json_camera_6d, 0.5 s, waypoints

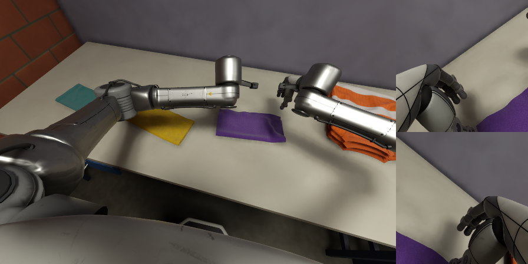R 350 -133 692, 1 51 86, 21 -84 50, 50, tips 13 18 134, 25 84 136, 7 84 136, -11 84 131. L 130 -157 707, 2 52 85, -21 84 -50, 49, tips 13 -18 135, 25 -84 135, 6 -83 135, -11 -84 131. Base. Head 12 55. Camera 1435, 0 -57 -82
{"right": {"position": [0.350, -0.133, 0.692], "rotation": [-0.978, -0.172, 0.120, 0.209, -0.841, 0.499], "gripper": 0.050, "thumb": [0.013, 0.018, 0.134], "index": [0.025, 0.084, 0.136], "middle": [0.007, 0.084, 0.136], "ring": [-0.011, 0.084, 0.131]}, "left": {"position": [0.130, -0.157, 0.707], "rotation": [0.977, 0.171, -0.125, -0.211, 0.837, -0.505], "gripper": 0.049, "thumb": [0.013, -0.018, 0.135], "index": [0.025, -0.084, 0.135], "middle": [0.006, -0.083, 0.135], "ring": [-0.011, -0.084, 0.131]}, "base": [0.000, 0.000, 0.000], "head": [0.208, 0.961]}

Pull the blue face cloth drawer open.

{"right": {"position": [0.348, -0.137, 0.671], "rotation": [-0.978, -0.169, 0.123, 0.208, -0.850, 0.484], "gripper": 0.050, "thumb": [0.013, 0.018, 0.134], "index": [0.025, 0.084, 0.136], "middle": [0.007, 0.084, 0.136], "ring": [-0.011, 0.085, 0.131]}, "left": {"position": [0.128, -0.161, 0.687], "rotation": [0.977, 0.175, -0.120, -0.211, 0.850, -0.484], "gripper": 0.049, "thumb": [0.013, -0.018, 0.135], "index": [0.025, -0.084, 0.135], "middle": [0.006, -0.083, 0.135], "ring": [-0.011, -0.084, 0.131]}, "base": [0.000, 0.000, 0.000], "head": [0.206, 0.961]}
